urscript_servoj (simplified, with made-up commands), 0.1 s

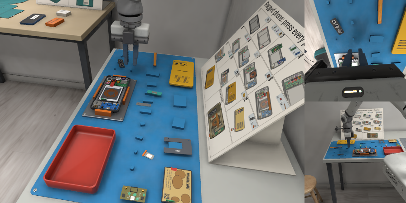R joints -32 50 91 0 40 -42, 560 317 60, -1 -1 -100, 96 -27 0, 18. Torso joints 545. Camera 502 -311 407, 17 75 -64, 98 -18 5
servoj([-0.5662, 0.8649, 1.5822, -0.0060, 0.7049, -0.7257])
rq_move(213)
set_torso([0.545])

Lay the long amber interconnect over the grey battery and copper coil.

servoj([-0.5943, 0.9840, 1.3206, -0.0053, 0.8431, -0.7237])
